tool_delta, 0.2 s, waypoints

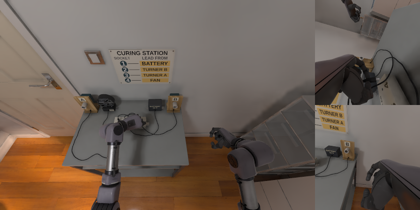R 278 625 222, -41 91 3, 27 9 96, 11, tips 15 28 108, 23 65 110, 5 43 74, -11 40 66, -27 37 60. L -116 697 370, 8 77 64, -97 20 -12, 1, tips 16 -34 108, 22 -55 109, 5 -45 63, -12 -43 55, -28 -40 50. Base. Head 0 54. Camera 1603, 0 81 58, 100 0 0

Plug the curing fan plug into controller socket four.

R500500500499499499499t500500500i500500500m500500500r500500500l500500500 L500500500500500500499t501492497i499507496m500500500r500501500l500500500 B500500500 E495501
